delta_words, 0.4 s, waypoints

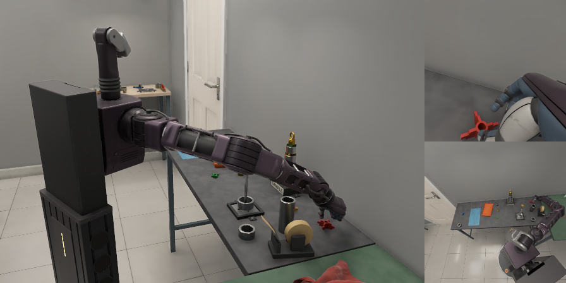R 386 628 1032, -5 92 39, 99 0 12, 17, tips 13 19 105, 13 60 106, 5 36 62, -9 34 55, -18 33 50. Base. Camera 1478, 0 34 94, 100 -1 0

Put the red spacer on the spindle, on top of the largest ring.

R left 1 down 27 away 6 tipaway 0 close 11t500508500i500491500m500500499r500500499l501500500 B500500500
